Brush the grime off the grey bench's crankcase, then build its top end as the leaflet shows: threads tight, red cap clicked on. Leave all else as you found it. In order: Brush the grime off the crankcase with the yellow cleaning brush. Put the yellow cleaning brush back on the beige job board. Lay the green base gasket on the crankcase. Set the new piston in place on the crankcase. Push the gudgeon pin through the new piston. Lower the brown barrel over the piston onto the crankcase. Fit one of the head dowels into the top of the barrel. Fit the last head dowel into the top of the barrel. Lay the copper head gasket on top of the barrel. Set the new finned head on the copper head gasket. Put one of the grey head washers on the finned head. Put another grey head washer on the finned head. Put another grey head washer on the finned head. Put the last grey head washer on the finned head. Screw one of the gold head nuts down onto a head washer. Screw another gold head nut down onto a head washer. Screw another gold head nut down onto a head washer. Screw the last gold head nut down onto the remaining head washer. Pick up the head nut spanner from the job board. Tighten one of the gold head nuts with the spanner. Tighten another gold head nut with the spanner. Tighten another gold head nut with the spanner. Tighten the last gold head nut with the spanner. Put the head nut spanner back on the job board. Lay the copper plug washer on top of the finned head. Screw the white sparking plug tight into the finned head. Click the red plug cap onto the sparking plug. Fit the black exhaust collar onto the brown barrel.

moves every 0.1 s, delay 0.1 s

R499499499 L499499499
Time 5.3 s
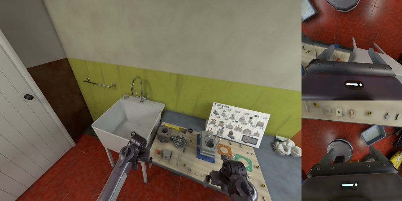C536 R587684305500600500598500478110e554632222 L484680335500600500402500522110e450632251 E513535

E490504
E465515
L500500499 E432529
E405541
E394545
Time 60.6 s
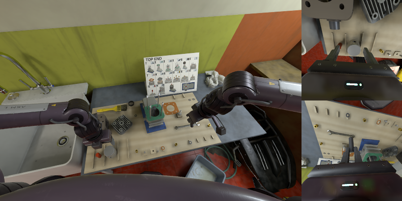C553 R556629319490598519411500455014e624543264 L441657292500600499598501517076e379553276 E503552

R560500499491500495500e509501480 L504505492
R558499499491500495500e505498485 Le500504498
R551499499493500496500e503498490
R543499499494500496500
R530499499496500497500
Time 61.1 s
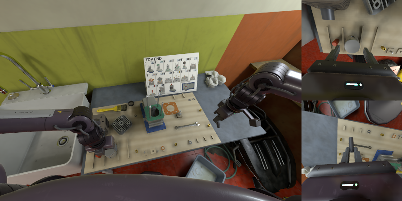C553 R585629318497600505411499455014e627543256 L443659290500600499598500517076e379555276 E503552

R517499499497500498500
R508499499
hold
hold
hold
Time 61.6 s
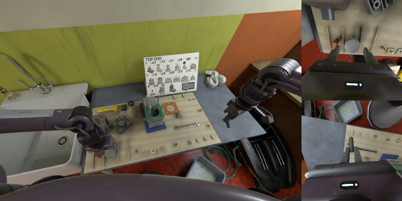C553 R595629318500600500411500455014e627543255 L443658290500600499598500517076e379555276 E503552

hold
hold
R498499499 L499500499
hold
L499500499
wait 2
L500504500
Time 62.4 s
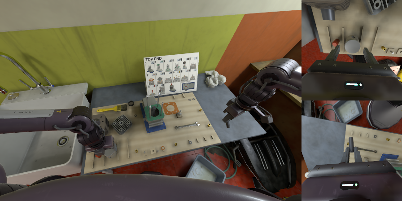C553 R594629318500600500410500455014e627543255 L443659290500600499598500517076e379555275 E503552

L501509501501500500500
L501513501
L501515500
L500514499
L499511498
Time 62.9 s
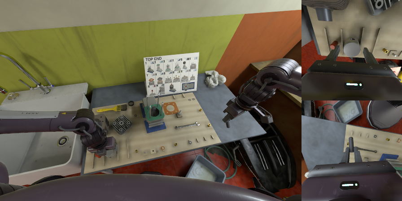C553 R594629318500600500410500455014e627543255 L443665290500600500598500517076e380558278 E503552

L499505499
hold
hold
L500500499500500500460
L500500499500500500460
L500500499500500500460
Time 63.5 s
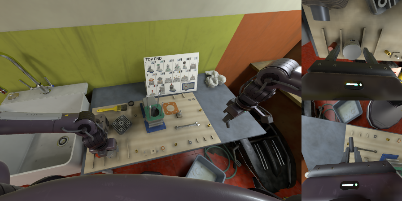C553 R594629318500600500410500455014e627543255 L443667290500600500598500517076e380559278 E503552

L499499499501500500460
L499499499501500500460
L500500499500500500490
L500500499500500500490
L500500499500500500490
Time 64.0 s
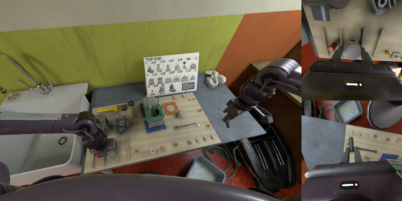C553 R594629318500600500410500455014e627543255 L443667290500600500598500517056e380559278 E503552

hold
hold
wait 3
L499493499
L501484500500499500500
L507473505500495500500e502489505
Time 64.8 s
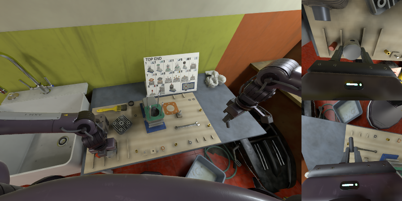C553 R594629318500600500410500455013e627543255 L443664290500600500598500518056e380558277 E503552

L514463511500490500500e506484513
R500500499 L523457517500484500500e514484522
L530455523500478500500e522483529
L534454525500476500500e528475532
L535454525500475499500e532462529
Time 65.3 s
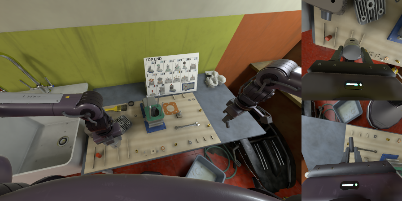C553 R594629319500600500410500455013e627544255 L455644299500600500589500545056e385551286 E503552

L534454525500475499500e536452523
L532454525500476500500e536450516
L532454525500476500500e535457511
L533454525500475499500e534461506
L533454525500475499500e535464503
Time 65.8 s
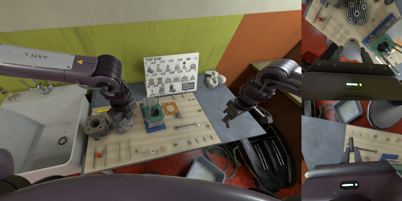C553 R594629318500600500410500455013e627543255 L475616315500600500555500583056e407523297 E503552

L532455525500475500500e536467500
L534457526500475500500e540468498
L536461527500474499500e542476500
L540476531500473499500e547491508
L543494533500472500500e555499510
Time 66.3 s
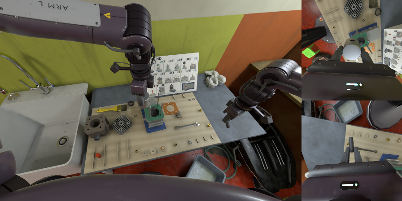C553 R594629318500600500410500455013e627543255 L494596329501600499513500599056e424509297 E503552

L539509531500475500500e552508511
L532517525501481500500e542516511
L520516516501487500500
L510510509501492499500
L502504503
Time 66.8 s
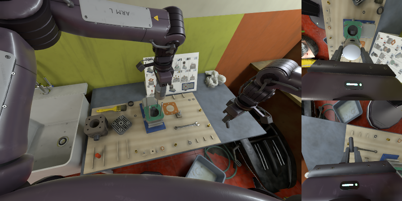C553 R593629318500600500410500455013e626543254 L512602343501600499475501597056e449514302 E503552

hold
L498499499500500500500
hold
hold
hold
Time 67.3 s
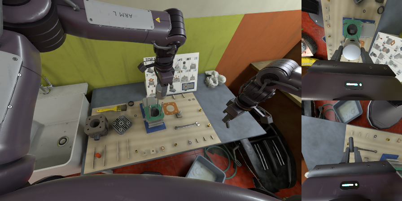C553 R594629318500600500410500455013e627543255 L512602344501600499474501597056e449514303 E503552

hold
hold
L497498498
hold
L498499498
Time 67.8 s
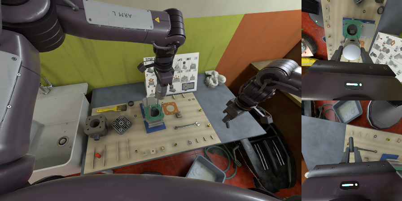C553 R594629318500600500411500455013e626543255 L512602343501600499474501597056e449514303 E503552

hold
hold
L494499497
L488501495
L482504494500499501500
L480508493
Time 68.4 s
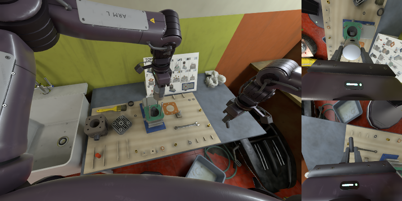C553 R594629318500600500410500455013e626543255 L508603342501600500474501597056e446514303 E503552

L486515495
L494521497
L498523498
L500523499
L499523499e505511505
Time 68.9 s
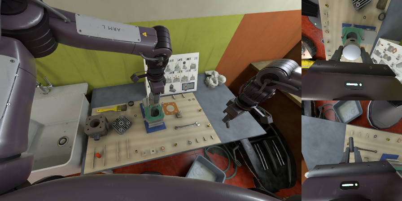C553 R594629318500600500411500455013e627543255 L504614341500600499474501596056e442518305 E503552

L499522498
L498518498
L498512499
L499506499
hold
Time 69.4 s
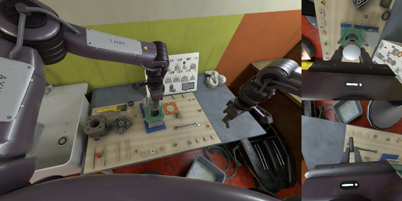C553 R594629318500600500410500455013e627543255 L504624341500600499474501596056e443524308 E503552

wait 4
L499498499
hold
L499498499
hold
hold
hold
L498499498501500500500
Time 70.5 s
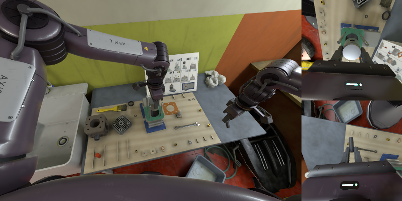C553 R594629318500600500410500455013e627543255 L504624341500600499474501596056e443524308 E503552

hold
L499499499
hold
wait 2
L498501499
L498503498
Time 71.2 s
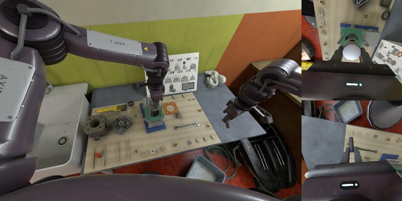C553 R594629318500600500410500455013e627543255 L504624341500600500474500596056e443524308 E503552

L499504498
L499504499
L499504499
L499504499
L499504498
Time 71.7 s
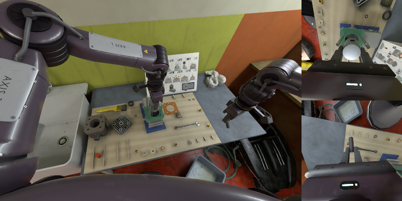C553 R594629318500600500410500455013e627543255 L504627341500600500474500596056e443526308 E503552

L498504498
L498505499
L499504499
L499504499
L499504498
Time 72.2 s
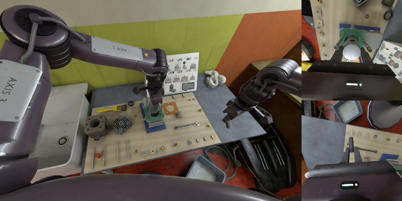C553 R594629318500600500410500455013e627543255 L504630341500600500474500596056e444528309 E503552

L499504498
L499504499
L499504499
L499504499
L499504499
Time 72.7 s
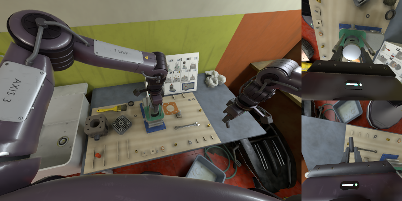C553 R594629318500600500410500455013e627543255 L504633341500600500474500596056e444530310 E503552

L499504499
L498504499
L498503499
hold
L499499499
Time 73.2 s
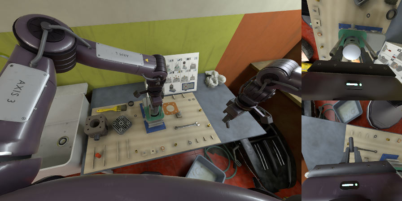C553 R594629318500600500410500455013e627543255 L504636341500600500474500596056e444531310 E503552

hold
hold
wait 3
R498498499 L498499498
R495498501500503501500
R489498504499508503500
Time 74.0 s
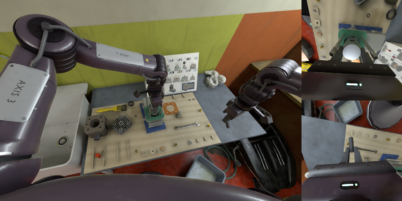C553 R594629318500600500410500455013e626543255 L504636341500600500474500596056e444531310 E503552

R481498507498515506500
R474497511496520508500
R469497514495524510500
R466497515494527511500
R465496515492527510500
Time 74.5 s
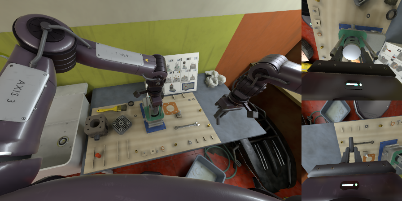C553 R583628324487599496402486485013e624543262 L504636341500600500474500596056e444531310 E503552

R465495515491527510500
R465496515490527510500
R466496515488526509500e488504522
R466496516487526509500e485503523
R466496515486526509500
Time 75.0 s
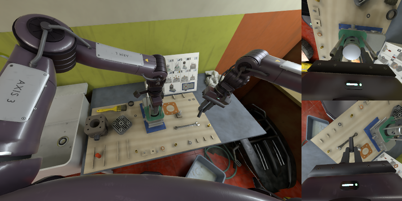C553 R562627334463592490415471544014e617545275 L504636341500600500474500596056e444531310 E503552

R465495515485525509500
R465495515484524508500
R466495515483523507500
R467495515482522507500
R468495514482520507500
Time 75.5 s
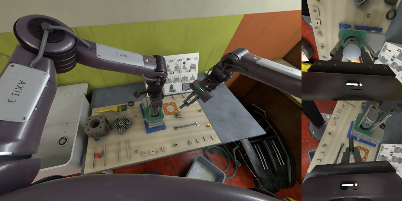C553 R543625343443581484450481585013e609552285 L504636341500600500474500596056e444531310 E503552

R472496512484518506500
R480497508488513504500
R487497504492508503500
R493498501
hold
